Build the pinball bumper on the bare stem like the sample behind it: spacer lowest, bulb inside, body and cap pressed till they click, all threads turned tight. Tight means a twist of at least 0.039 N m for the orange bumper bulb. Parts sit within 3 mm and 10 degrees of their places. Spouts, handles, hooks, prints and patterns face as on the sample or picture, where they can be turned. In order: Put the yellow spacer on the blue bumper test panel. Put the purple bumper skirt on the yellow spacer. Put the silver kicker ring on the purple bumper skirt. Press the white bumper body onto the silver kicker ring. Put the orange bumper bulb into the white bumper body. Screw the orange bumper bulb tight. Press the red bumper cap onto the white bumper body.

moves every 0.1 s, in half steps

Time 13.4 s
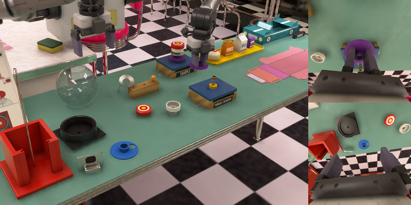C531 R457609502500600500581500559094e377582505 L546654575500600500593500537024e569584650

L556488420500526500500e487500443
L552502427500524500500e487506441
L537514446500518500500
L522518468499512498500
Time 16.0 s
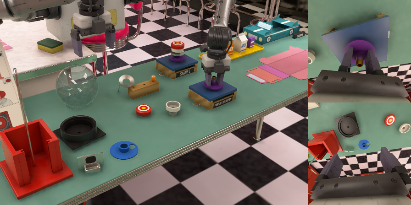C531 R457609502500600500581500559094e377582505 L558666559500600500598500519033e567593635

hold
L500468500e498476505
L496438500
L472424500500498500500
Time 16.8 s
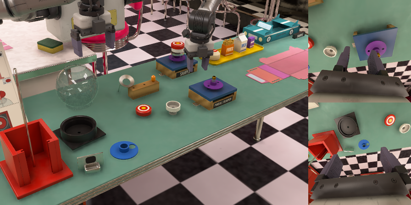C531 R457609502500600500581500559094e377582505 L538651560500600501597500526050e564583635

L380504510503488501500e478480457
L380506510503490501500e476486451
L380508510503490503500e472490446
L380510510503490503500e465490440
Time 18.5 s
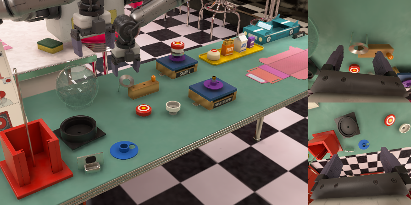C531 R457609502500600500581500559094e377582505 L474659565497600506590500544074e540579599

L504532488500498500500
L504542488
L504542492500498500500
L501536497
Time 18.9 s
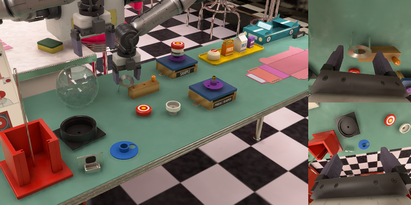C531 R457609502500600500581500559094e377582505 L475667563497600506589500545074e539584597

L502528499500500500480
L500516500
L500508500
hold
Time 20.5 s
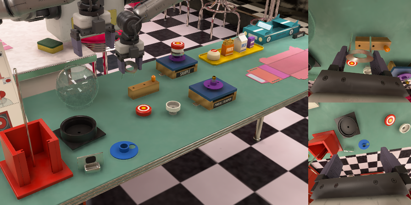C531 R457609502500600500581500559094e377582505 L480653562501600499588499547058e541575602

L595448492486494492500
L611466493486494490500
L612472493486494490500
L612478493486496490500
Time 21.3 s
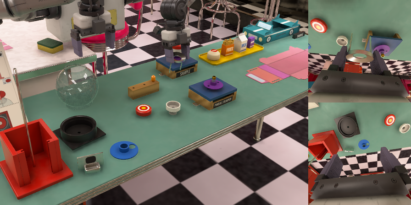C531 R457609502500600500581500559094e377582505 L523643560512598481585500553058e560571633

L614486492486494490500
L616494491485494488500e522514554
L612502493483494489500e520520548
L600516493484494491500e516522539
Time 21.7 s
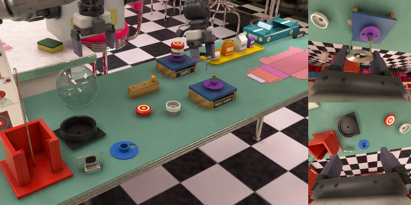C531 R457609502500600500581500559094e377582505 L549642558521593471582499557058e565575644

L583532495486494492500
L553540493489496493500
L524538495492498495500
L506524498
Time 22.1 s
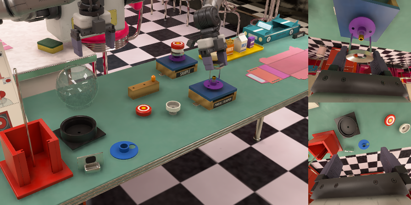C531 R457609502500600500581500559094e377582505 L559649557525590465581500559058e567580648

hold
hold
hold
L500506500
L498512501
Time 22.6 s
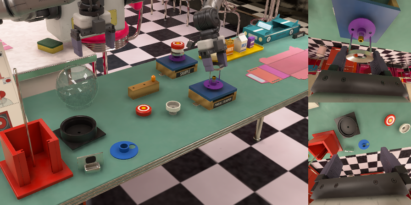C531 R457609502500600500581500559094e377582505 L559650557525590465581500559058e567581648

L498518501
L499518498
L502520499
L500518500
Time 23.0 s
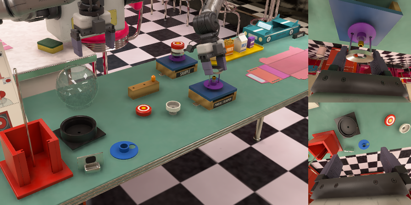C531 R457609502500600500581500559094e377582505 L559653557525590465581500559058e568583647

L501520502
L500524500
L500528500
L500530500
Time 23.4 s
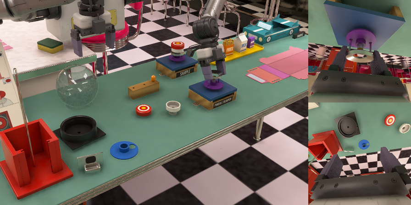C531 R457609502500600500581500559094e377582505 L559659557525590465581500559058e568586646

L500526500e505528496
L500520500e504524500
L500512500e503514501
L500504500e500504500
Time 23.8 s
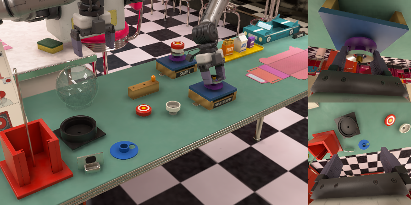C531 R457610502500600500581500559094e377582505 L559663557525590465581500559058e569590645

Le500502500
hold
L500500500500500500510
L500500500500500500509
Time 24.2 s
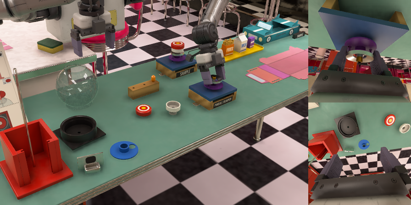C531 R457609502500600500581500559094e377582505 L559663557525590465581500559058e569590646

hold
hold
hold
hold
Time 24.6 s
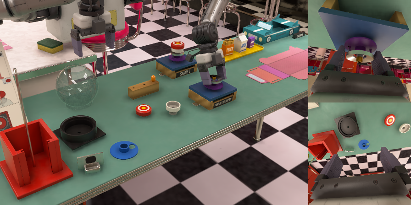C531 R457609502500600500581500559094e377582505 L559663557525590465581500559067e569590646

hold
hold
L500468500503498501500
L496440500503496503500
L480434486505490507500
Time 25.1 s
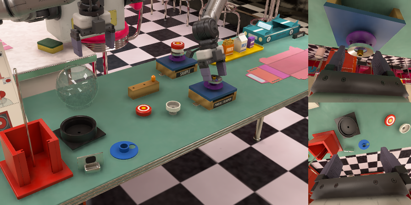C531 R457609502500600500581500559094e377582505 L559657557525591466580500560067e569587646

L461454474508484510500
L441482462512478515500
L432508455516472520500e474494418
L422526450518470521500e466506404
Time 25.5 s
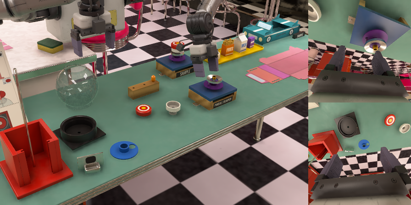C531 R457609502500600500581500559094e377582505 L548653550520595477570503571067e565584635

L413532443516470520500e458512398
L410538442516470520500e454526400
L413536445516470520500e451526407
L422534450515472518500
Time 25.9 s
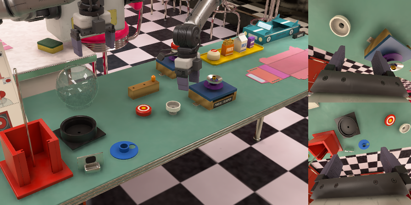C531 R457609502500600500581500559094e377582505 L530660539509599492553502585067e556588614

L433534457513476517500
L450534469509482512500
L467532480505490507500
L485518488501496504500
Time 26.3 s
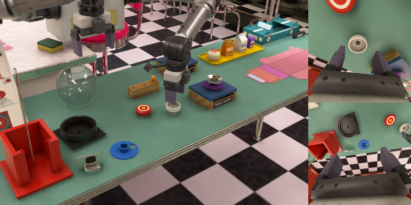C531 R457609502500600500581500559094e377582505 L519666532501600500541500591067e549595604

hold
L502500499
L501500502
L498504501
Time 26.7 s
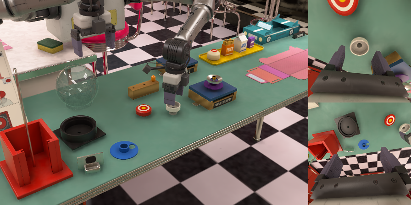C531 R457609502500600500581500559094e377582505 L519667531500600500540500592067e548596603

L500522500
L500542500
L500548500
L500538500500500500472
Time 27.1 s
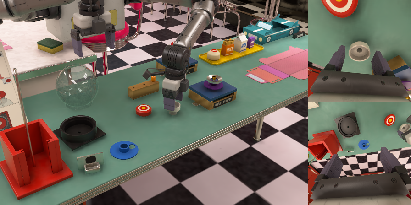C531 R457609502500600500581500559094e377582505 L519674531500600500540500591067e548600602

L502524499
L502512499e496500495
hold
hold
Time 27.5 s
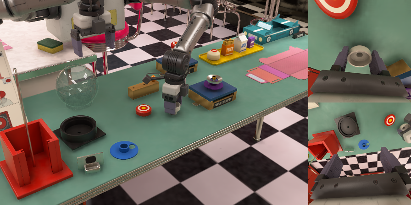C531 R457609502500600500581500559094e377582505 L519677531500600500540500591051e547601601

hold
hold
hold
hold
L500470500
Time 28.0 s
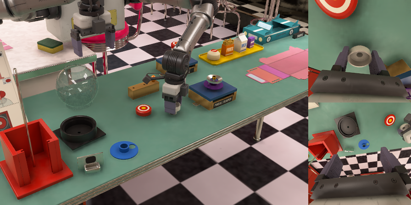C531 R457609502500600500581500559094e377582505 L519677531500600500540500591051e547601601

L503440501
L514416508
L526416518
L547426534e531454548
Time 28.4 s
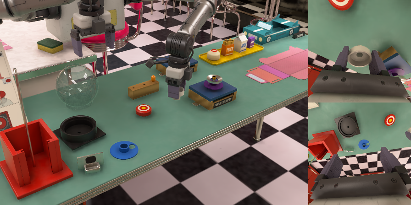C531 R457609502500600500581500559094e377582505 L522661533500600499540501591051e550593606

L567444548e541464564
L581460557e543474571
L584470561e542482574
L584478561
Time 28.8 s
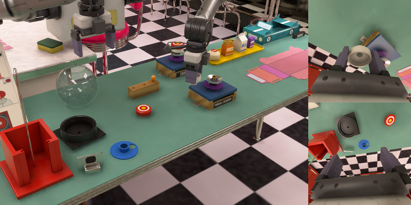C531 R457609502500600500581500559094e377582505 L539653545500600499540501591051e559587620

L584480559
L583486557
L574490551
L557500539e516500543
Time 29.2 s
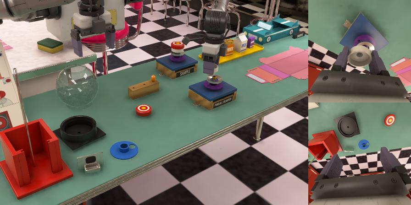C531 R457609502500600500581500559094e377582505 L555650557500600500540500592051e565587635

L534508524
L516508509
hold
L500500500
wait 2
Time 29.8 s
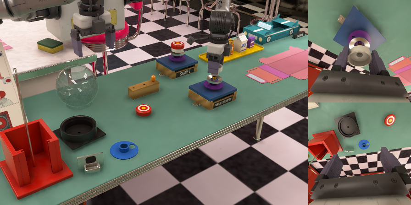C531 R457609502500600500581500559094e377582505 L558651559500600500540500591051e567587638

L500504500
L500510500
L500516500
L500516500
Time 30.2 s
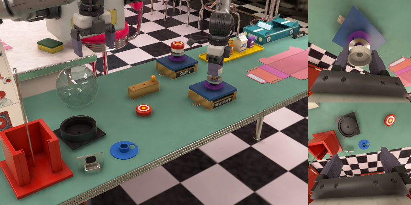C531 R457609502500600500581500559094e377582505 L558653559500600500540500591051e567588638

L500520500
L500522500
L498522501
L500518500
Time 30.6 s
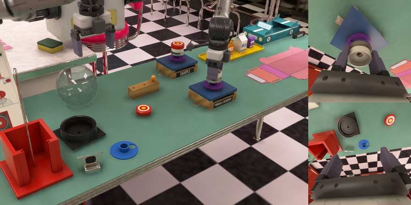C531 R457609502500600500581500559094e377582505 L558658559500600500540500591051e567591637

L500518500
L500520500
L500522500
L500528500
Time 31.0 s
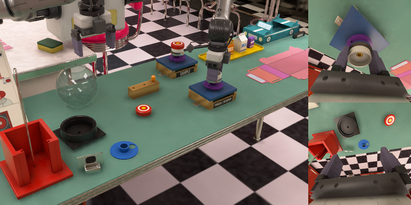C531 R457609502500600500581500559094e377582505 L558659559500600500540500591051e567591637

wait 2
L500520500500500500507
L500512500
L500506500
L500500500
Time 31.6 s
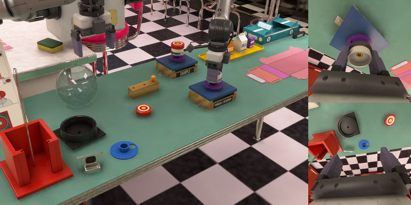C531 R457610502500600500581500559094e377582505 L558659559500600500540500591051e567592637

L500498500
Le498490501
hold
hold
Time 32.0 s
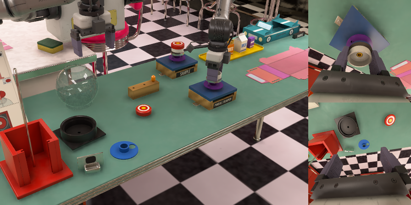C531 R457609502500600500581500559094e377582505 L558659559500600500540500591051e567591637

hold
hold
L500498500500500500510
L500498500500500500509
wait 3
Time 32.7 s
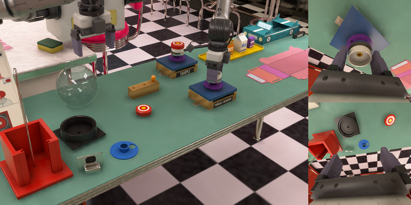C531 R457609502500600500581500559094e377582505 L558658559500600500541500591060e567590637

hold
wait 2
L500470500
L492442503
L459442509
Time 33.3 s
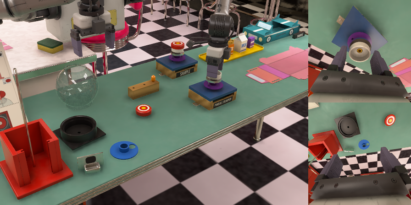C531 R457609502500600500581500559094e377582505 L557653559500600500540500591060e567588638

L420472519500500500470
L395498526e495480498
L389510528
L391516528
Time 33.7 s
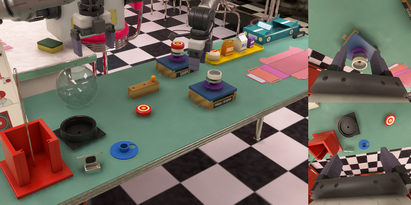C531 R457609502500600500581500559094e377582505 L538650563500600500540500591055e566584638

L391518528
L391520528
L391524528e481494456
L398526525e477494449
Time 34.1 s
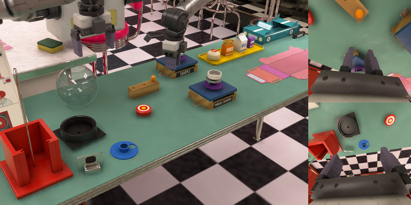C531 R457609502500600500581500559094e377582505 L516654569500600500540500591030e563583631

L408526523
L432526517
L455524512
L481516505
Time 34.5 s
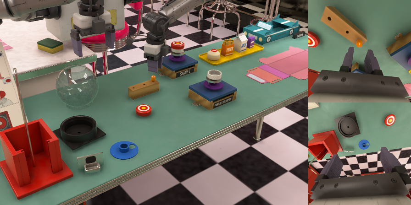C531 R457609502500600500581500559094e377582505 L501659572500600500540500591030e559584622

hold
hold
hold
L499518498
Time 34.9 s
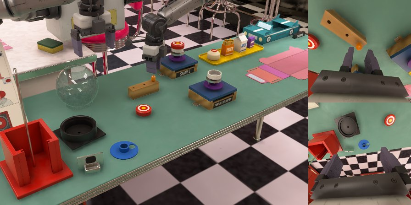C531 R457609502500600500581500559094e377582505 L500660573500600500540500591030e559585622

L499538498
L499542498
L500532500500500500483
L500520500
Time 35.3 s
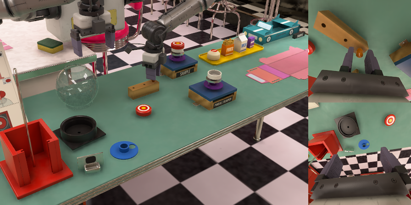C531 R457609502500600500581500559094e377582505 L500668572500600500540500591030e559589620

hold
L500502500
hold
hold
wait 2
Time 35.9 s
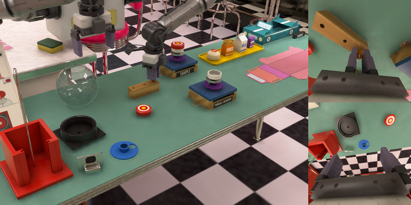C531 R457609502500600500581500559094e377582505 L500668572500600500540500591016e559590619

L500478500500496500500
L508454497500494500500e499464513
L539442490500490500500e508462533
L575444483500486500500
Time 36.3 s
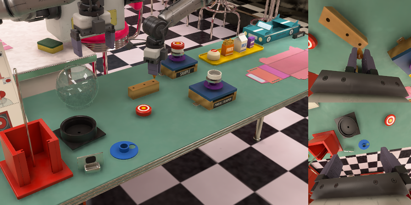C531 R456609502500600500581500559094e377582505 L503661572500600500537500593016e560585623

L600450476500478500500
L608456475500472500500
L609462472500472500500
L609464472500472500500
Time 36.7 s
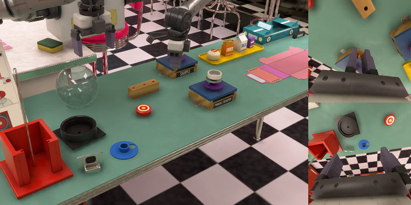C531 R457609502500600500581500559094e377582505 L524652567499600500520500598016e564583635

L609466472501472497500e506488528
L609468472501472497500
L605476474499472498500
L598486477500474500500
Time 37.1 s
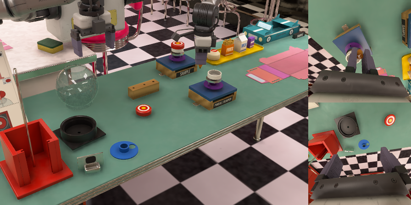C531 R457609502500600500581500559094e377582505 L547645561500600500500500600016e565582639

L572504482500480500500
L545516488500486500500
L518516496
L504506499499498498500
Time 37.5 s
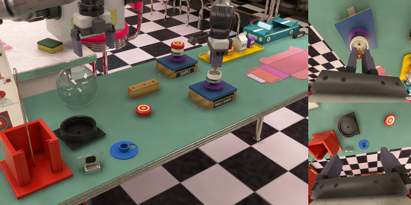C531 R457609502500600500581500559094e377582505 L558647559499600500489500599016e566585638

hold
hold
L500510500
L500518500
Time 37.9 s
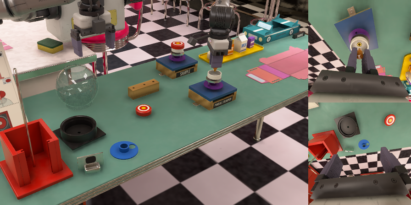C531 R457609502500600500581500559094e377582505 L558647559500600500489500599016e566585638

L500524500
L500520500
L500518500
L500514500e499498496
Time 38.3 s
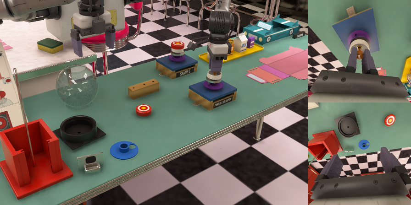C531 R457609502500600500581500559094e377582505 L558652559500600500489500599016e566587638

L500512500
L499510498
hold
hold
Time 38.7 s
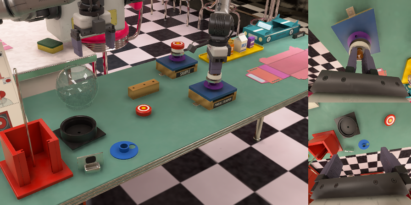C531 R457609502500600500581500559094e377582505 L558653559500600500489500599016e566587637

hold
L500504500500544500500
L500504500500588500500
L500504500500610500500e503512503
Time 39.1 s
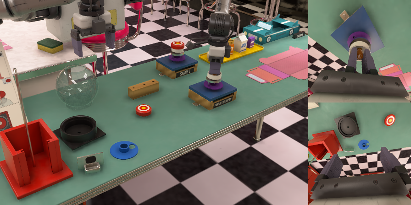C531 R457609502500600500581500559094e377582505 L558653559500600500527500596016e566588637

L500504500500612500500
L500504500500614500500
L500504500500614500500e503510501
L499504498500614500500
